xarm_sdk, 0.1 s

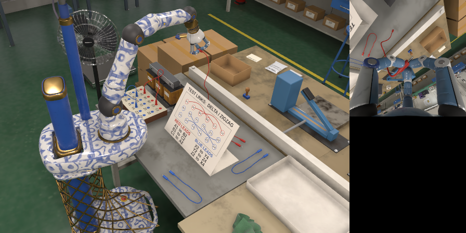R 585 236 415, 35 18 -92, 75 54 39, 11, tips 0 -16 132, 12 6 132, -10 6 132. Base. Camera -45 -1282 1359, 23 72 -65, 95 -30 1
arm.set_servo_cartesian([584.7, 236.4, 414.8, 157.3, 3.1, 124.7])
arm.set_gripper_position(66)
arm.move_thumb(0.0, -15.9, 132.3)
arm.move_index(11.5, 6.1, 131.5)
arm.move_middle(-9.9, 6.1, 132.1)
base.move(0.0, 0.0, 0.0)

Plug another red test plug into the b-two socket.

arm.set_servo_cartesian([574.0, 250.2, 459.0, 152.4, 3.7, 124.4])
arm.set_gripper_position(0)
arm.move_thumb(0.0, -11.0, 129.4)
arm.move_index(11.2, 4.0, 131.6)
arm.move_middle(-9.0, 2.9, 130.7)
base.move(0.1, 0.1, 0.0)
